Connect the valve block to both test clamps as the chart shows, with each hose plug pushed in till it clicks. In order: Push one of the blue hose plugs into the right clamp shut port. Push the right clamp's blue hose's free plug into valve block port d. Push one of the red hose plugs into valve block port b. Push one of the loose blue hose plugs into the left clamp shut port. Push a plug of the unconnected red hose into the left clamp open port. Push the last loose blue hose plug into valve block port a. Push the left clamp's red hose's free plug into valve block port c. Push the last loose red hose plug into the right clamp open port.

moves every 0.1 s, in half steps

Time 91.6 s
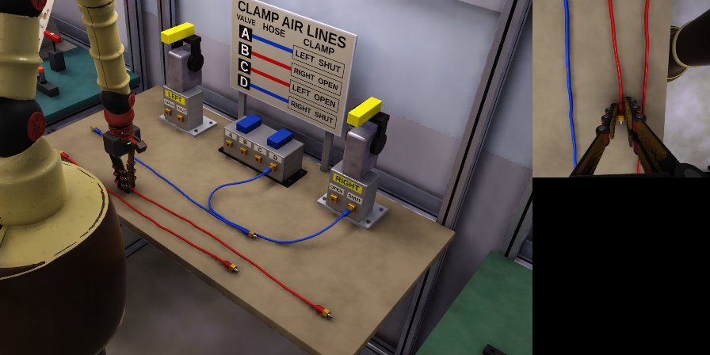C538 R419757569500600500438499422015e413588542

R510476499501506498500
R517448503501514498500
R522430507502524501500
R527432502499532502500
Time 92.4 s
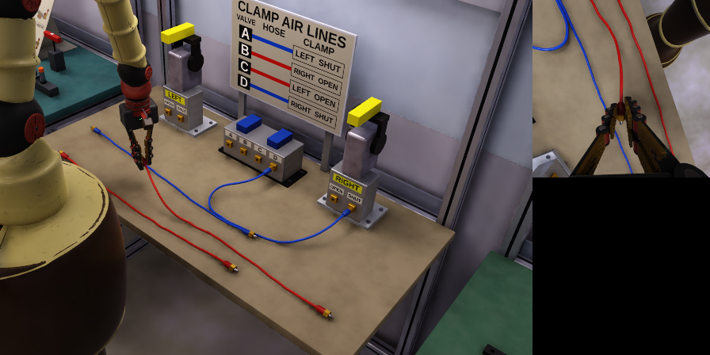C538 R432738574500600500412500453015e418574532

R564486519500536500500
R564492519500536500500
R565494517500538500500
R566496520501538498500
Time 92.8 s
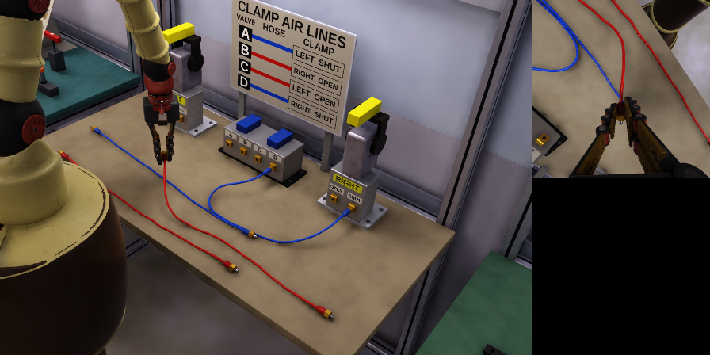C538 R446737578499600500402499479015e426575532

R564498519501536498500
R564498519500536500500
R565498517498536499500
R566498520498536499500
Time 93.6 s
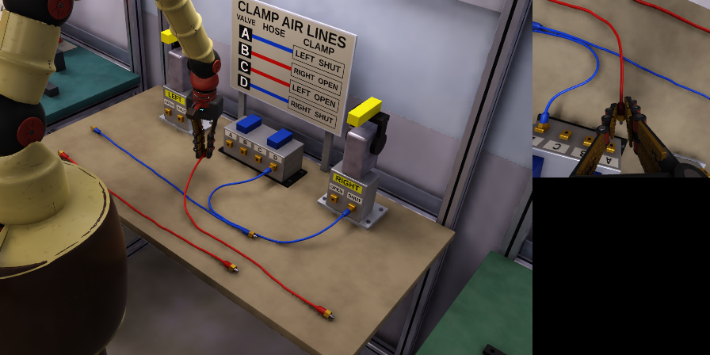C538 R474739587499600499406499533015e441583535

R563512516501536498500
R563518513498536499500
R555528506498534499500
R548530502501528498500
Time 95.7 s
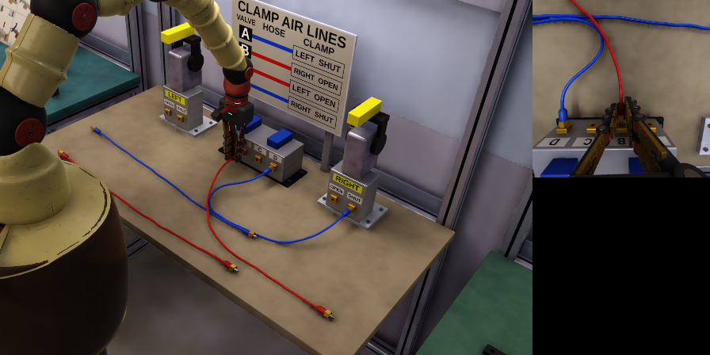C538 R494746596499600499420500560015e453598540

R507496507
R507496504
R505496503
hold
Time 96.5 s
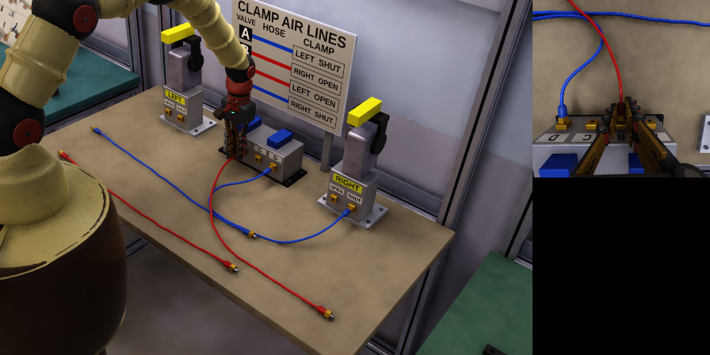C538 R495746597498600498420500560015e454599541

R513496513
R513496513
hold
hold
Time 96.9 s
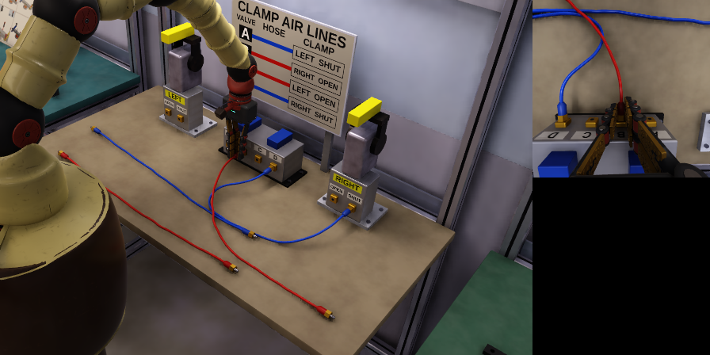C538 R496746598498600498420500560015e454601542

hold
hold
R503496502
R501496498
R499496494
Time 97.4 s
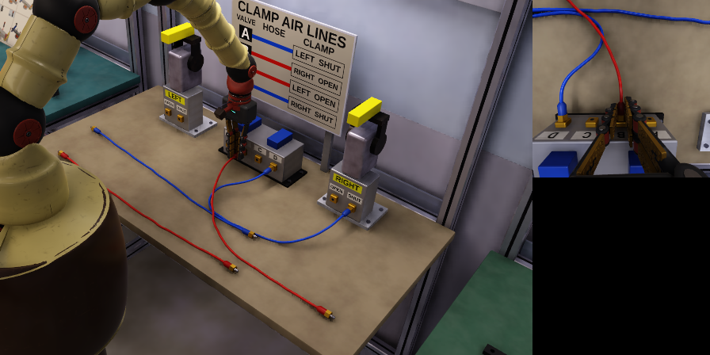C538 R496746598498600498420500559015e454600541

R497496493
hold
hold
hold
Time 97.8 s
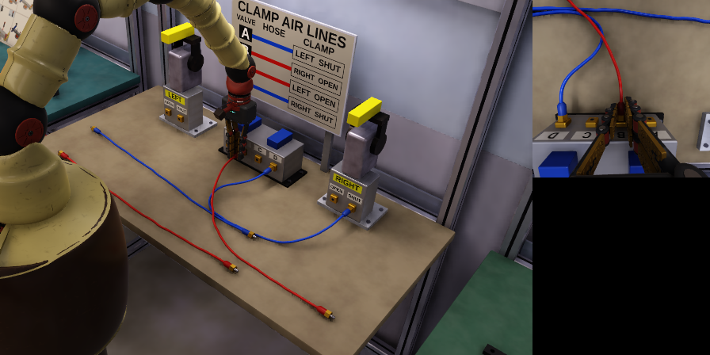C538 R496746598499600499420500560015e453599541

R500496496
R501496498500502500517
hold
R501496498500500500500
hold
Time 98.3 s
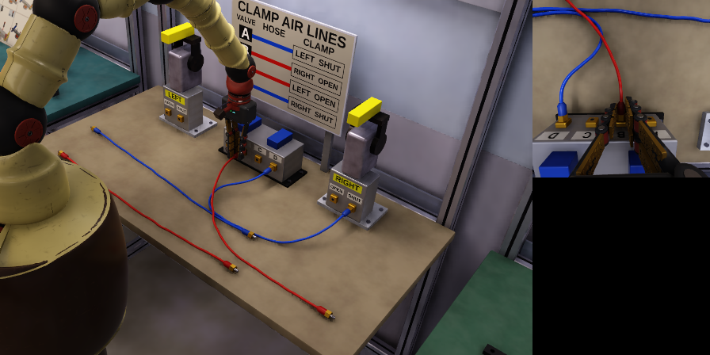C538 R496746598499600499420500560019e453599541

hold
hold
R497492498
R482470498500498500500
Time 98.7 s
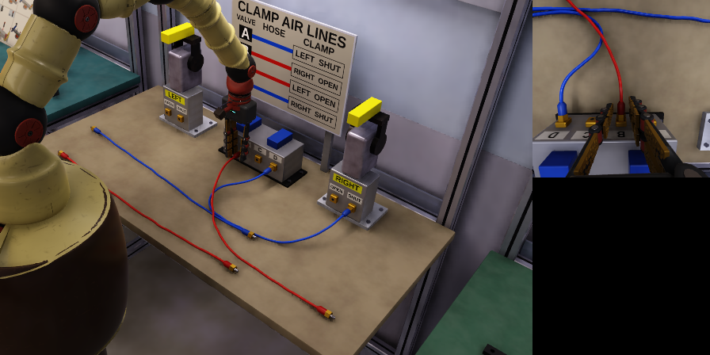C538 R495746598499600499420500560032e453599541

R464446501500494500500
R440444510502482501500
R418460518502470501500
R409480526500464500500
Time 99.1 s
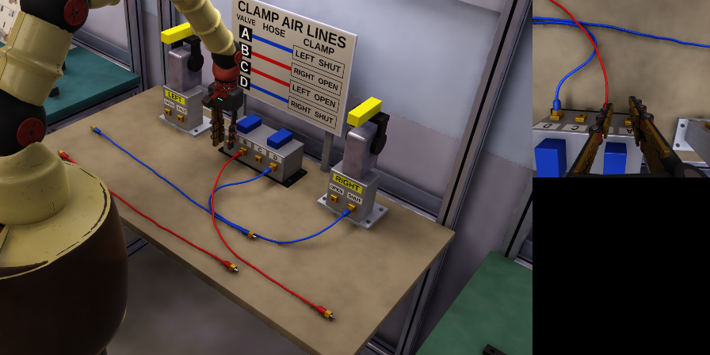C538 R484736600499600500413499549032e445590540

R408492530500464500500
R408498530499464502500
R411496529501464503500
R409494528502462501500
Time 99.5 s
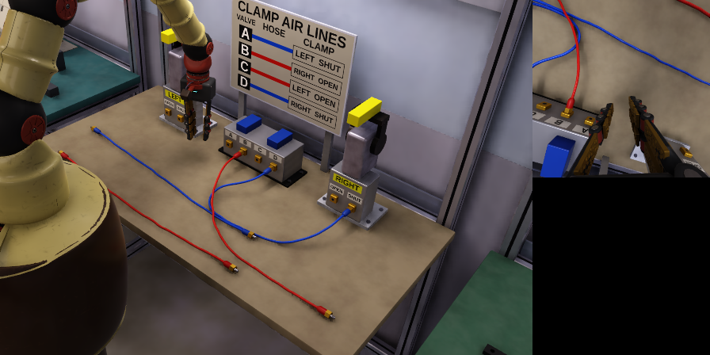C538 R464736608499600499403500524032e434588544

R408496527502462501500
R408496527502464501500
R409496528502464501500
R408496530502464501500
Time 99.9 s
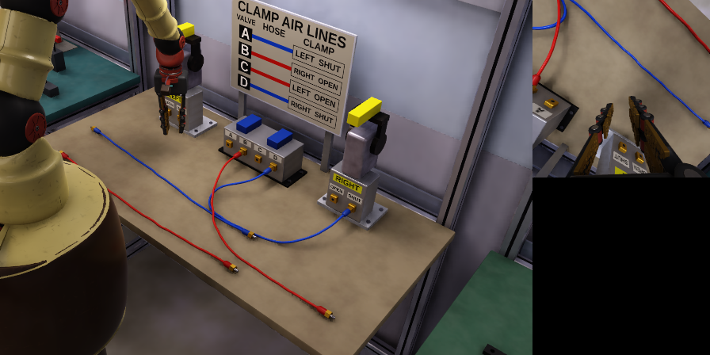C538 R444736614500600499400500497032e423587548

R408496530501464503500
R409496528499464502500
R409496528500464500500
R409498528502464501500
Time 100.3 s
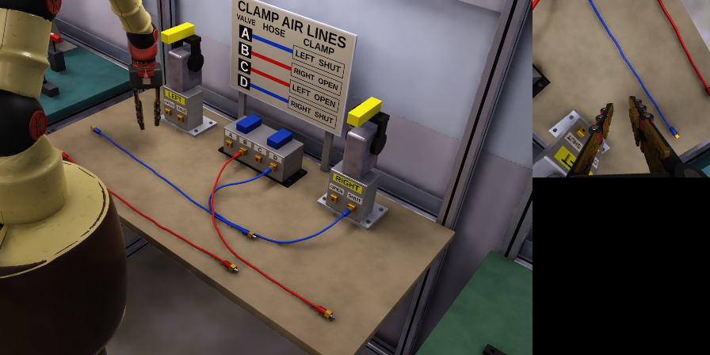C538 R425736621500600499405500470032e412588552

R409496528502464501500
R409496528502464501500
R408496530502464501500
R409498528501464503500
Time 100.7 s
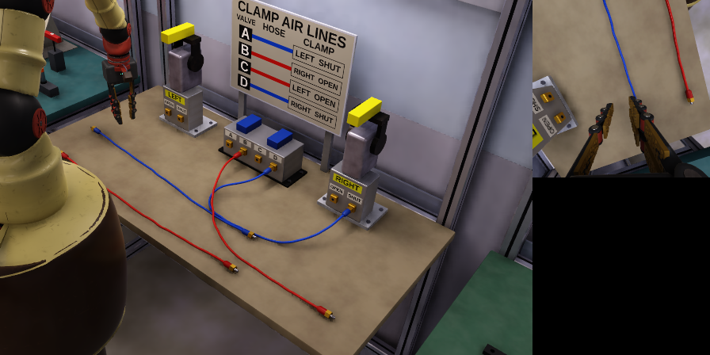C538 R405736628500600499416500446032e401591555

R409500528502464501500
R410508527502464501500
R413516526502464501500
R424528524502466501500
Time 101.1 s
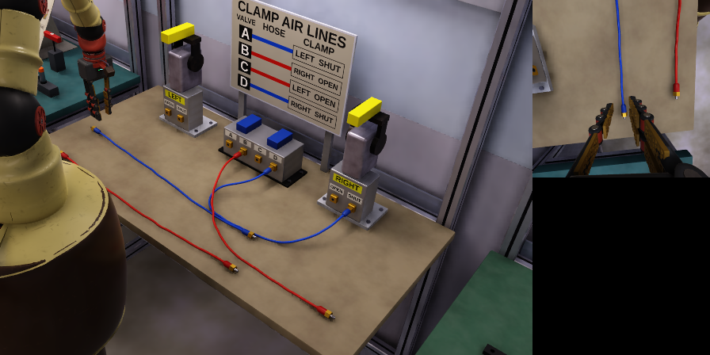C538 R386738635500600499434500425032e391596559

R436532519502472501500
R463520510502484501500
R490504501502494501500
hold
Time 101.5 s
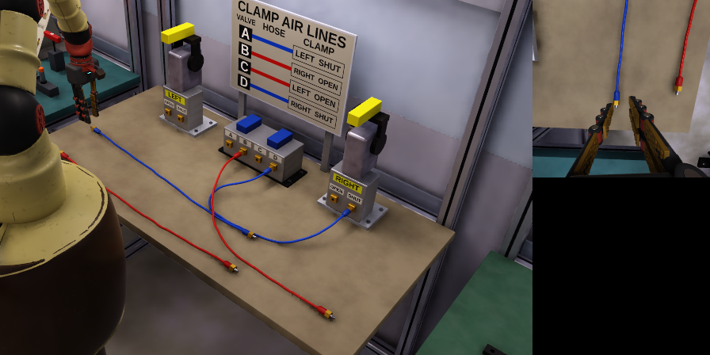C538 R377743639500600499445500417032e386602561

R503494495
hold
hold
R497496498
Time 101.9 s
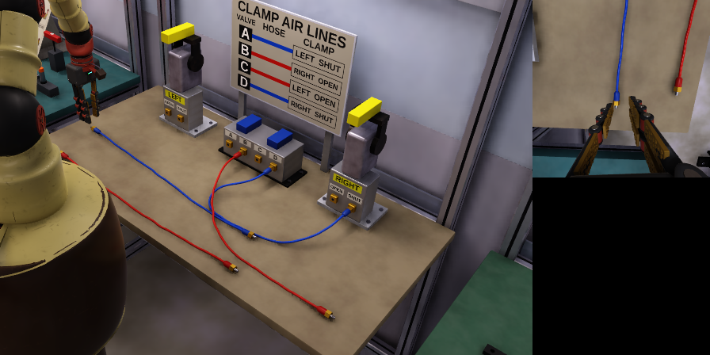C538 R377743638500600500445500417032e386602561

hold
R499494497
hold
hold
R515496502
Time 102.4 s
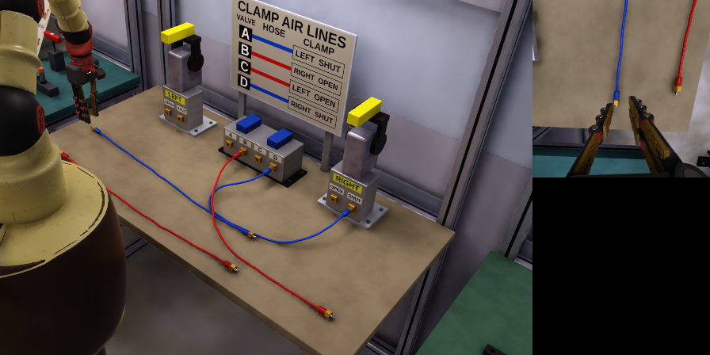C538 R377743638500600500445500417032e386601561

R525496506
R521496504
hold
hold
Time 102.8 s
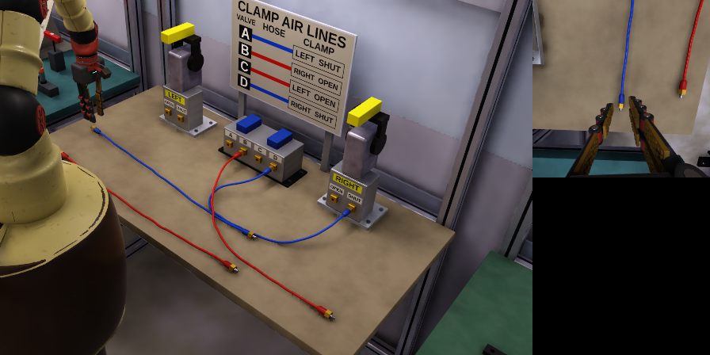C538 R381743640500600500445500417032e388602562

hold
hold
hold
R503496495
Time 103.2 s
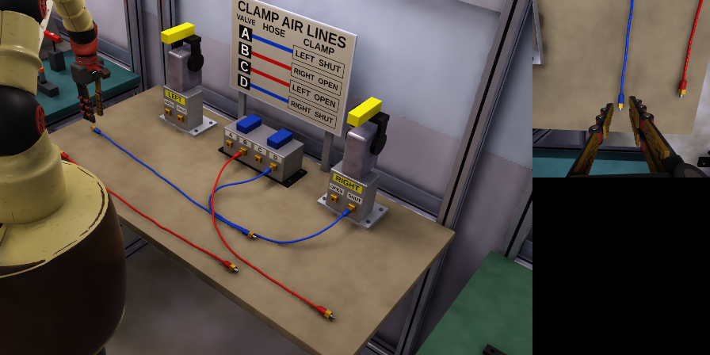C538 R380743640500600500445500417032e388602562

hold
R500494496
hold
hold
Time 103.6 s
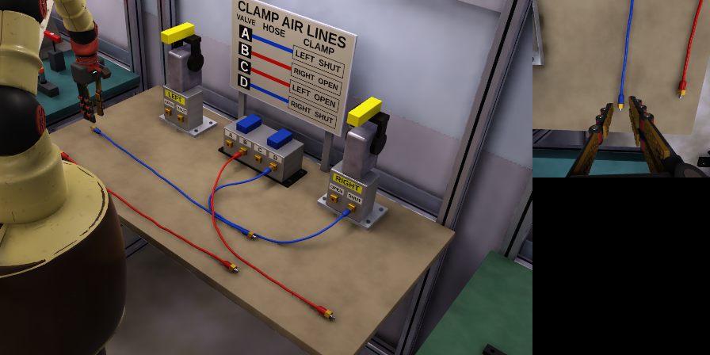C538 R381743639500600500445500417032e388602562

R503526495502510501500
R504556493502520501500
R504564493500516500500
R501546498
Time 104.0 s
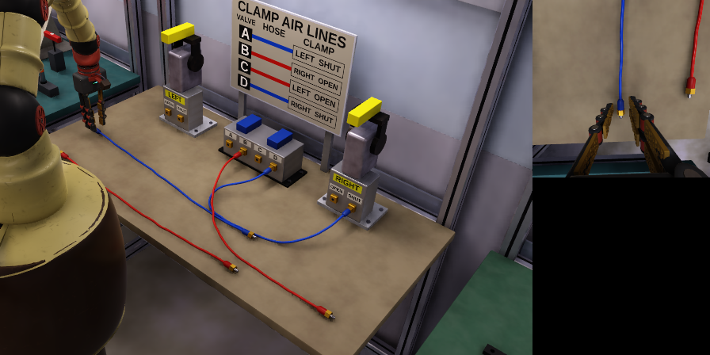C538 R381752639500600500437500422032e388608564

R500530496
R499518494
R499508497
hold
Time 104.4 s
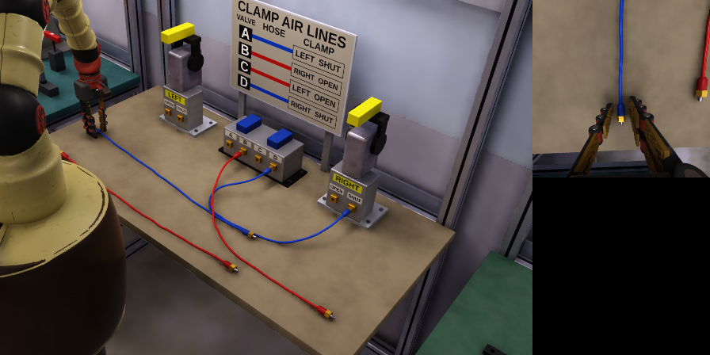C538 R381757639500600500437500423032e388612565

hold
hold
hold
R500504496502500501490
R500502496502500501490
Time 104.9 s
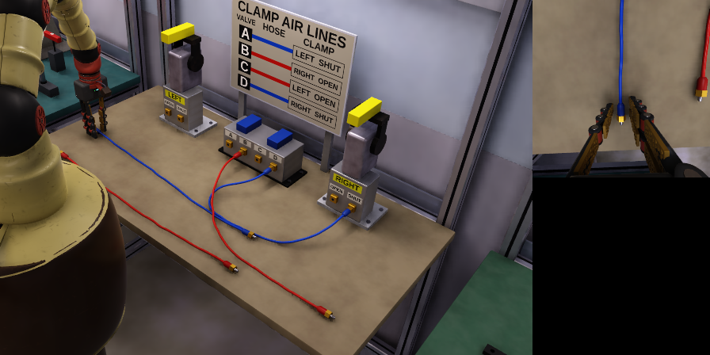C538 R381757639500600500437500423032e388612565

R500504496500500500490
hold
R500504496503500499490
R500502496502500501490
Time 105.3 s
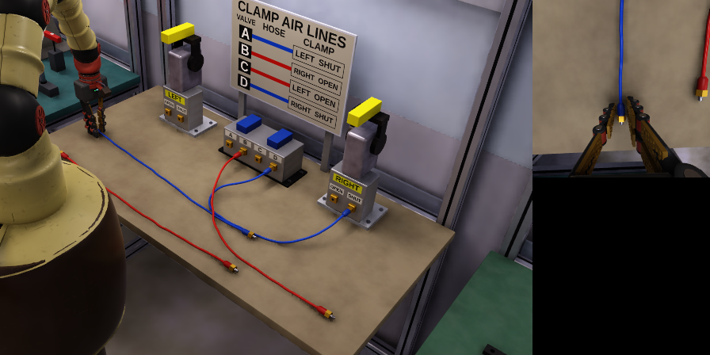C538 R381757639500600500437500423022e387613565

R500502496502500501490
R500502496500500500478
hold
hold
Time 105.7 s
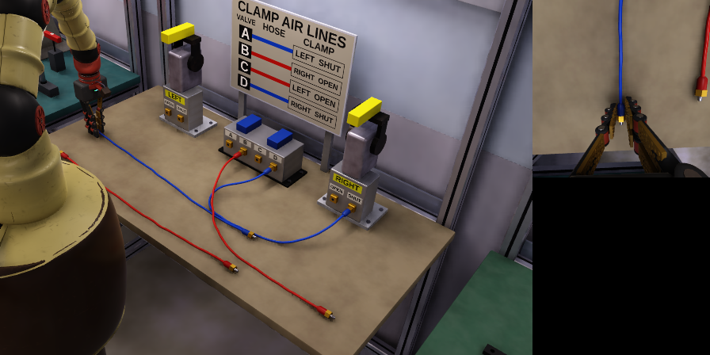C538 R381758639500600500437500423015e387613565

hold
hold
hold
hold
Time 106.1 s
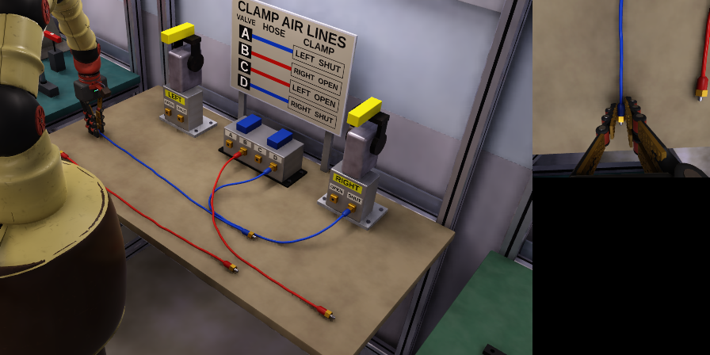C538 R381758639500600500437500423015e388613565

R509474496502506501500
R518448494503514502500
R520434494506524506500
R521440489504532509500
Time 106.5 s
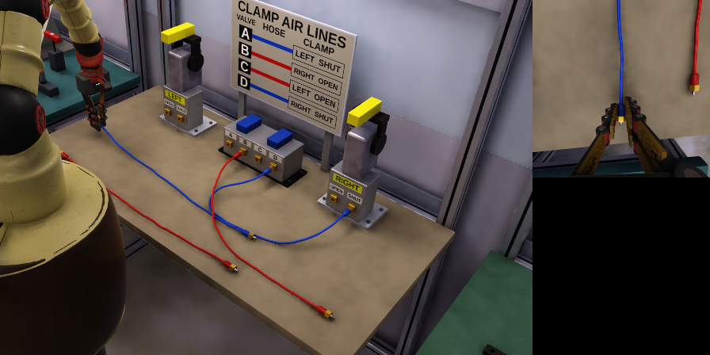C538 R384750639498600503429500429014e390605562

R526448493503534511500
R532452494503536511500
R540462492501536510500
R546468491501536510500
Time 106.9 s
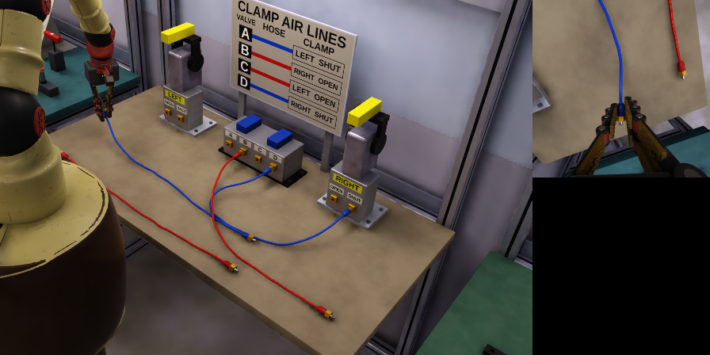C538 R390740637492599506413496450014e396596558

R549476490503536511500
R552482488503536511500
R553490486501534510500
R554492489500534512500
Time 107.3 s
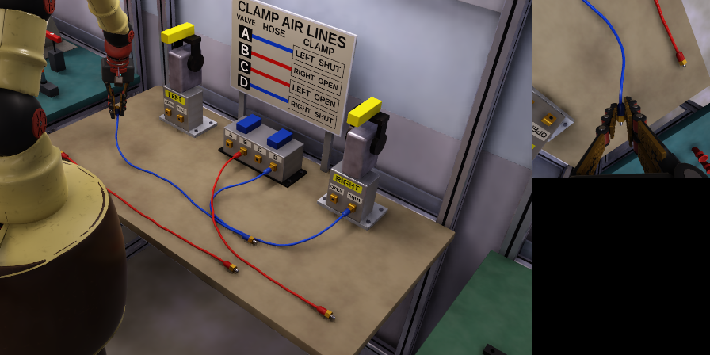C538 R401737636486598511404489475014e405592555

R552496488500536512500
R554498489500536512500
R555498487499534513500
R555496487499534513500
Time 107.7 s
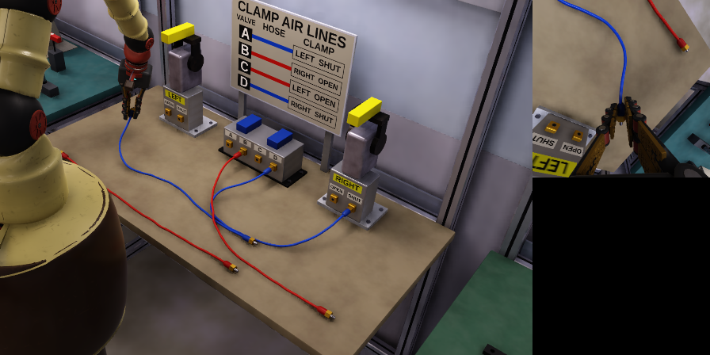C538 R413738634480597515402480501014e413592553

R555498487499534513500
R554502489499534513500
R552506488498534515500
R551508489496534514500
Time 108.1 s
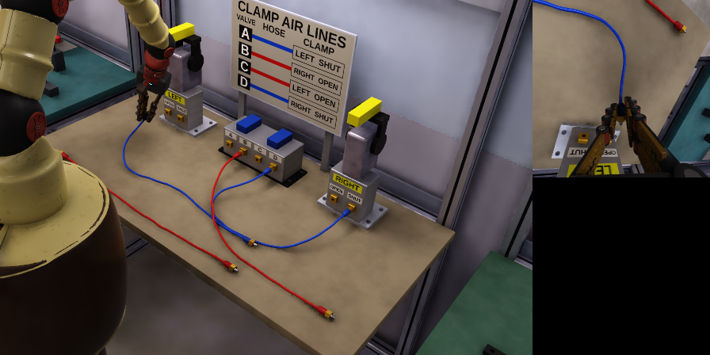C538 R424739632474595519408470526014e422593552

R552514492496534514500
R550520496496532514500
R545526495496530514500
R538526495497526512500
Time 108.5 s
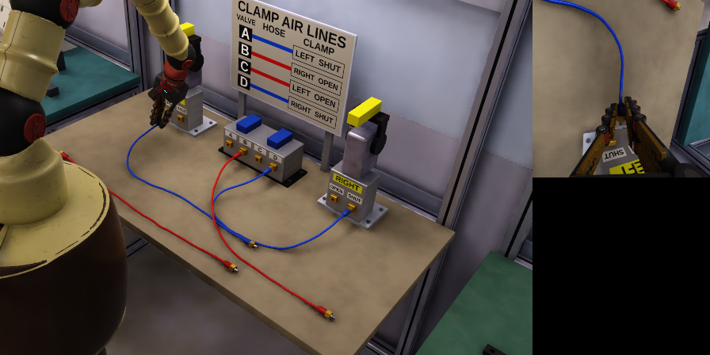C538 R434743631469592522421462548014e431599552

R523516498499516509500
hold
hold
hold
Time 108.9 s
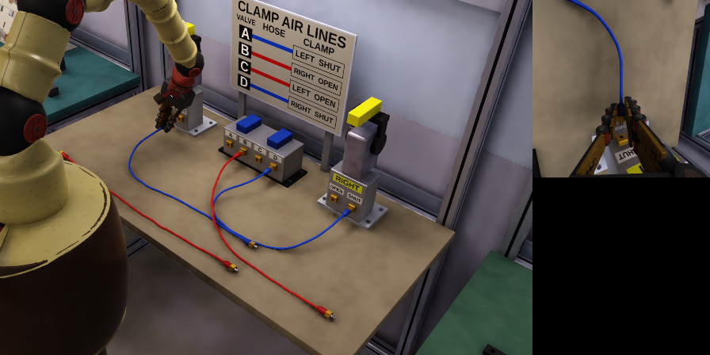C538 R437746631467591524426459553014e433601552

hold
hold
hold
hold
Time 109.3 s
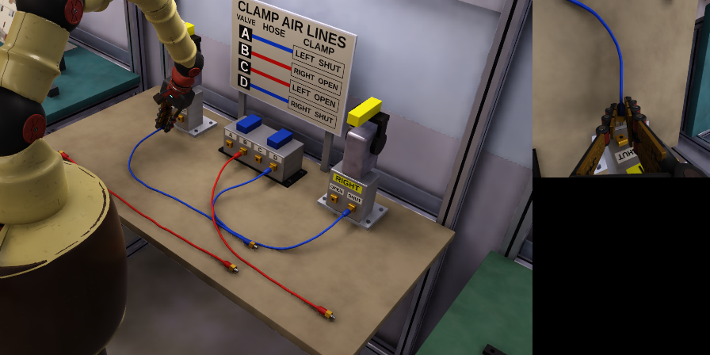C538 R437746631467591524426459553014e433601552

R509496508500502500500
R517496518
R520496522
R517498518
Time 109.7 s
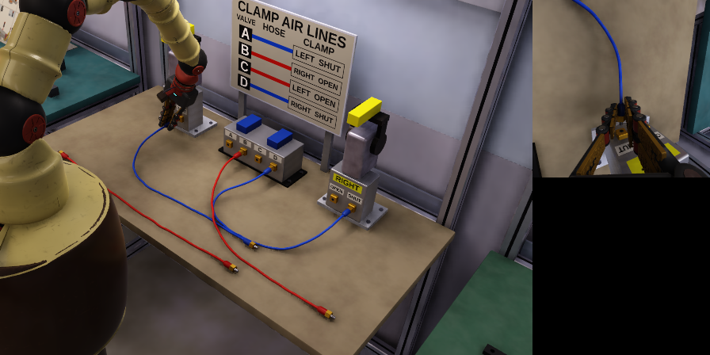C538 R440746635467591524426460554014e435604553

R513496513
R507496507
R507494507
R507494507500500500500
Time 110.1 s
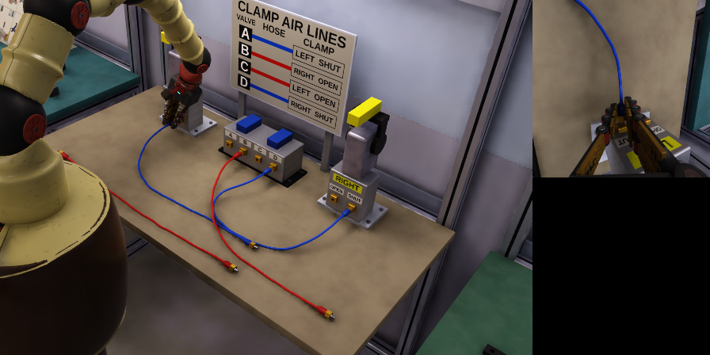C538 R442746637467591524426459554014e436606554

hold
hold
R504496500
hold
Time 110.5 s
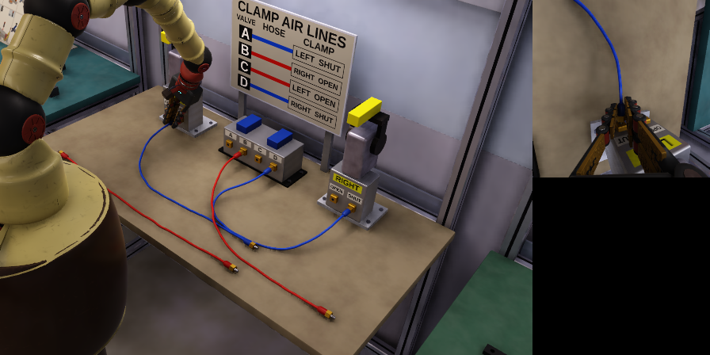C538 R442746638467591524426460554014e436606555

hold
R508496503
R512496507
R514496511
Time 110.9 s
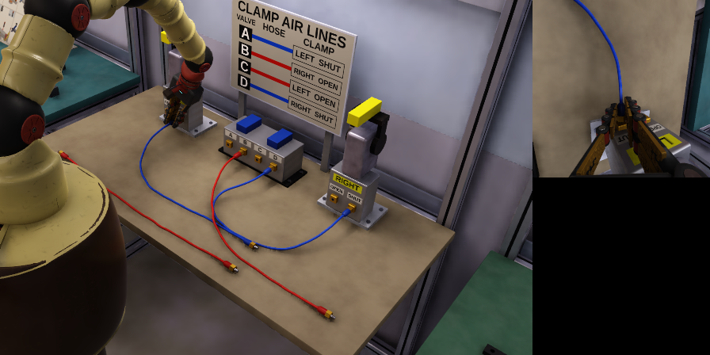C538 R443746639467591523426459554014e436607555

R514496511
R513496510
hold
R508496505
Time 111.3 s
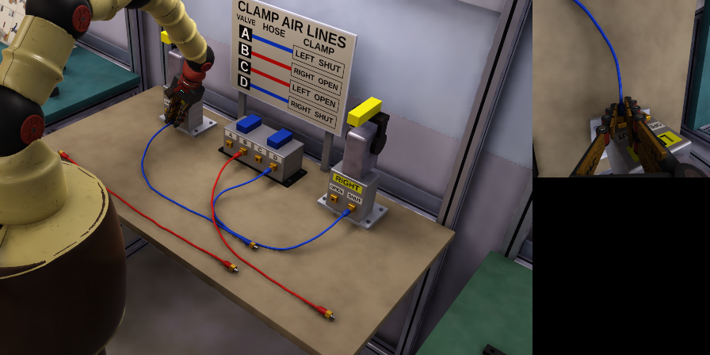C538 R443746639466591523426459554014e437608555

hold
hold
R504496500
R502496497
R500496493
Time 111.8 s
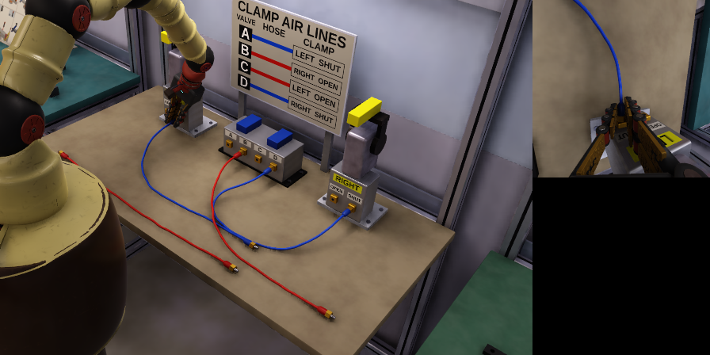C538 R443746639467591524426459554014e437608555

R498496492
hold
hold
R501496494
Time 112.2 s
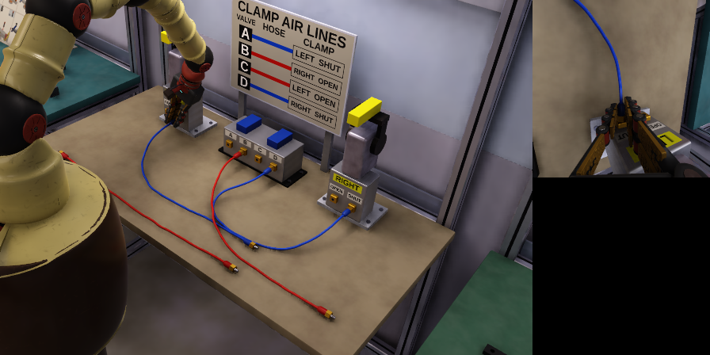C538 R443746639467591524426459554014e436607555

R502496497499502502517
hold
R502496497
R502496497
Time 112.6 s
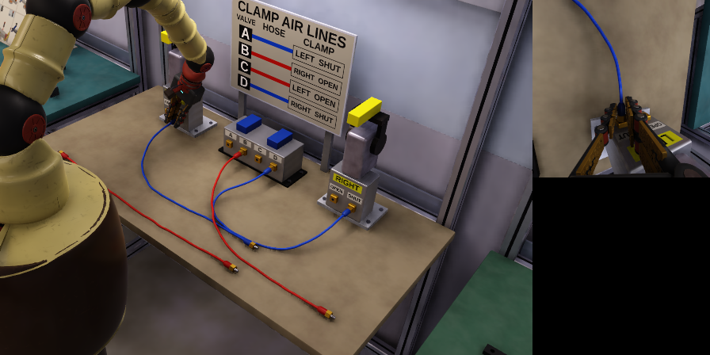C538 R444746639467591524427459554021e437607555

hold
hold
R499492494501498498500
R493468481
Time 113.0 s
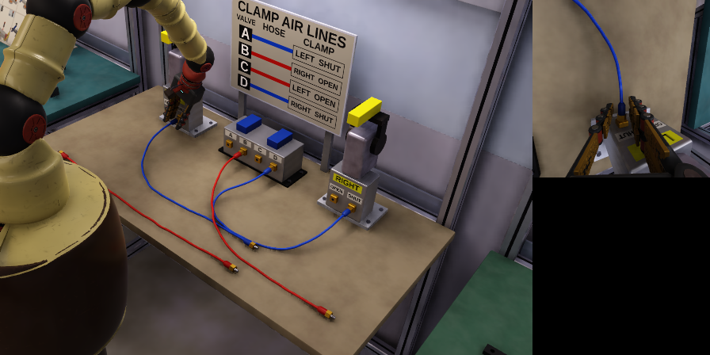C538 R444746639467591524426459554032e437607555

R483446466502494497500
R467444458504482490500
R450460455504470486500
R439478462503466483500
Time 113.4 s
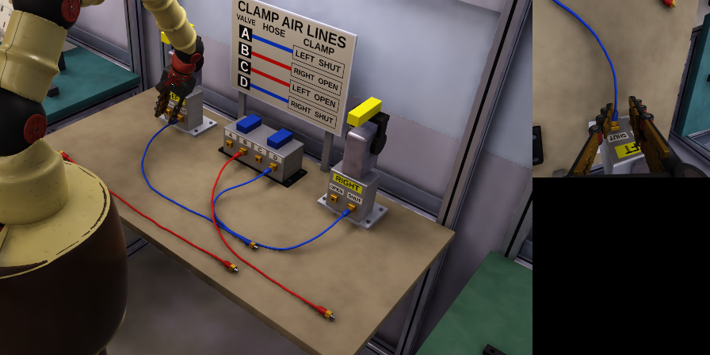C538 R437736632470593523418463544032e431594550

R435490469502466485500
R434494470502464485500
R433496468502464485500
R433496468502466485500
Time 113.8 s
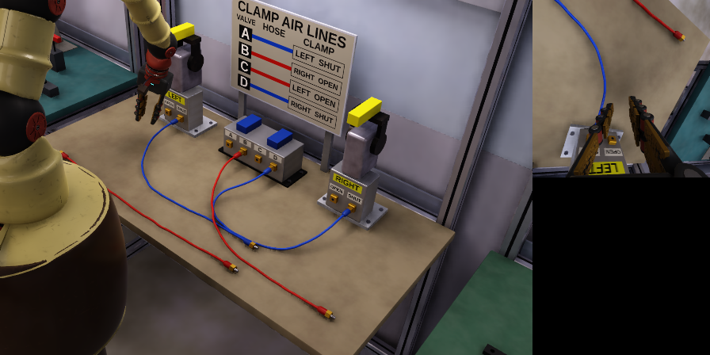C538 R423736626476595518406473520032e421588548

R431496467501466487500
R432494469501464487500
R432496469501464487500
R432498469500464488500
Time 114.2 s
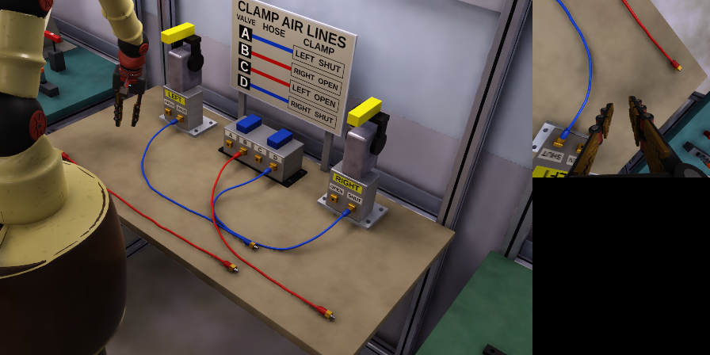C538 R408735620482597514402483494032e410584547

R432498469500464488500
R432496469500464488500
R432496469499464490500
R432496469497464489500
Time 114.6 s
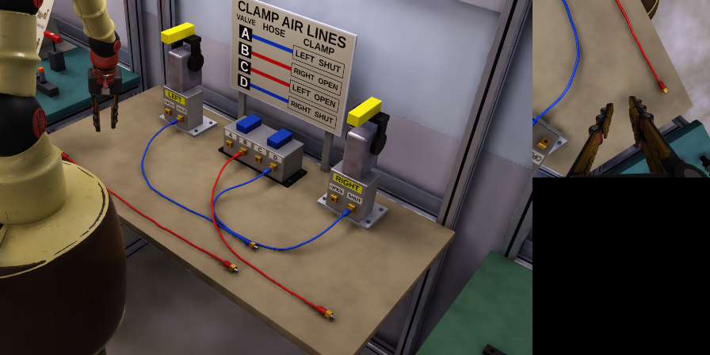C538 R394736614488599510406491468032e400581545

R432496469497464489500
R432500469496464491500
R433506468496462491500
R435512469496462491500
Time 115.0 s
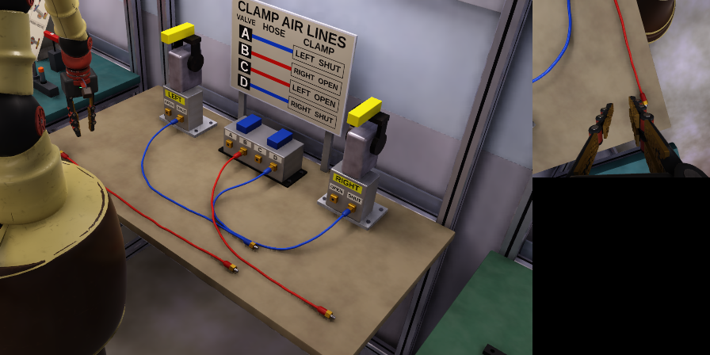C538 R379736608494600505418498443032e389581545

R435516472496464491500
R439524474495464492500
R447528476494468494500
R468520483498480496500
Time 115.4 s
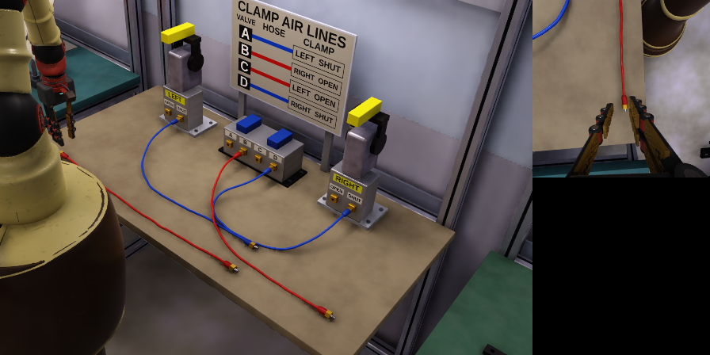C538 R366742602500600500435500424032e379585546

hold
hold
hold
R502528497499500502500
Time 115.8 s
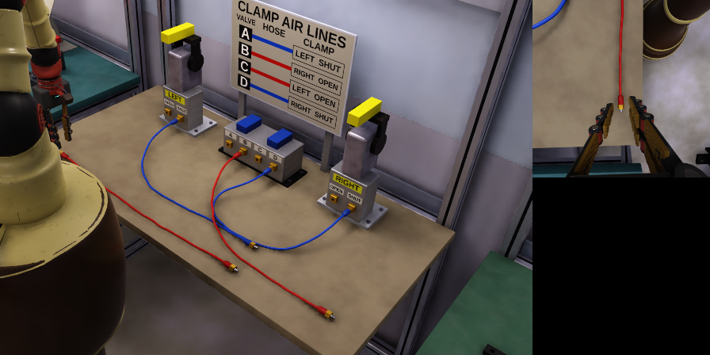C538 R365743602500600500438500422032e378585546

R503556499
R504562498
R501546498
R501532494
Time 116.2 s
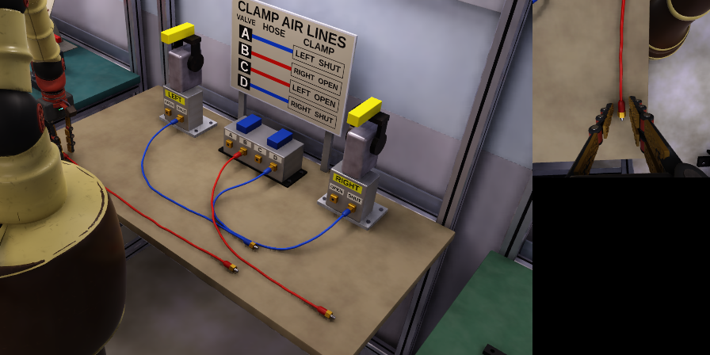C538 R365755602500600499438499422032e377594551

R501520494
R500508496
R499504497
R501506498500498500500
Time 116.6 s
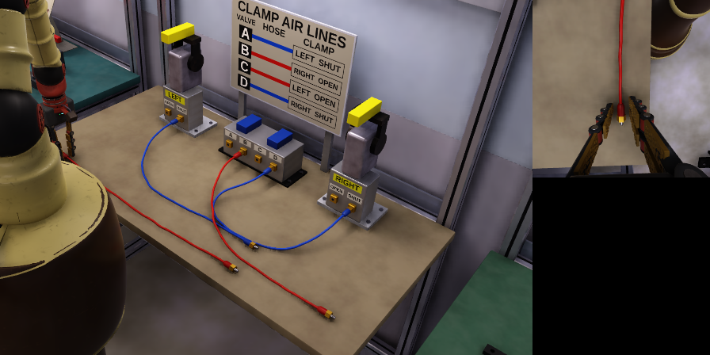C538 R366757602500600500438500422032e377596552

R501506498500498500490
R499506497502500501490
R499504497502500501490
hold
